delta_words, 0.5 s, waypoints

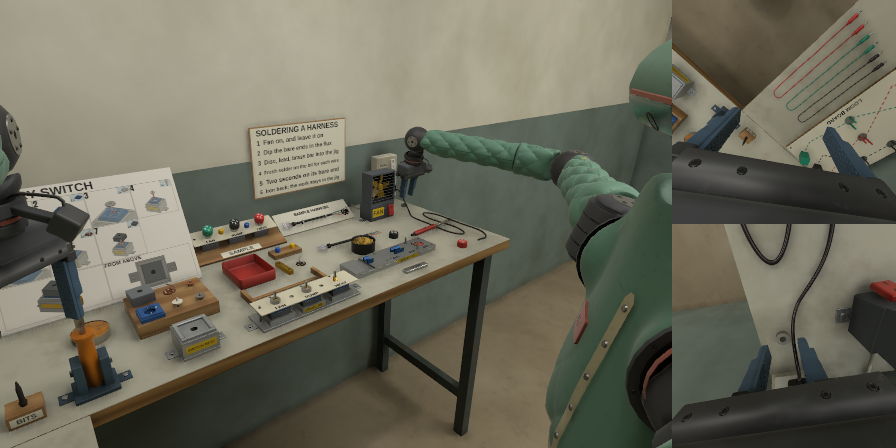R 260 481 1533, -11 99 12, -75 0 -66, 36. L -329 273 374, 0 100 0, -31 0 -95, 110. Base. Camera 535, 0 37 93, 100 1 0

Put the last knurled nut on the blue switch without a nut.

R left 1 up 9 away 4 tipnear 3 ccw 37 tipright 5 close 3 L right 0 tipaway 0 B500500500
